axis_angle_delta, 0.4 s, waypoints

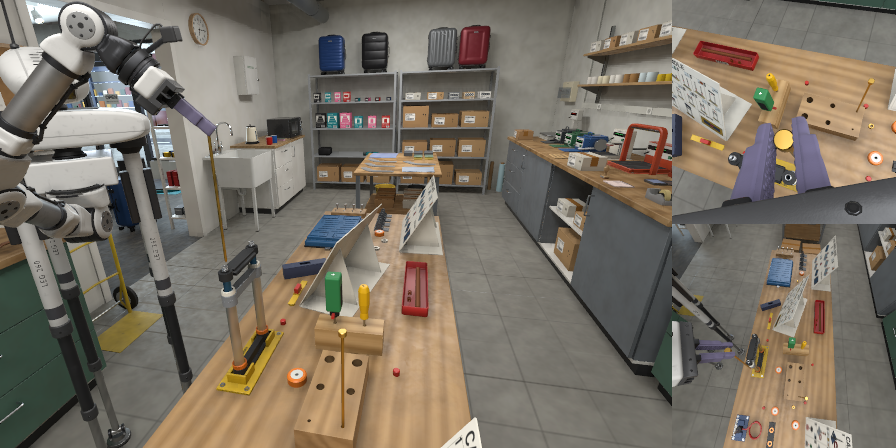R 700 270 632, 19 67 -72, 96 -27 1, 15. Base. Camera 1398 120 685, -80 48 -35, 53 85 -3

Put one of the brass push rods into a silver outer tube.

position: -0.7 -0.3 -1.0; rotation: -0.29 0.11 0.95 1.2; gripper: 0.0
base: 0.1 0.0 0.0
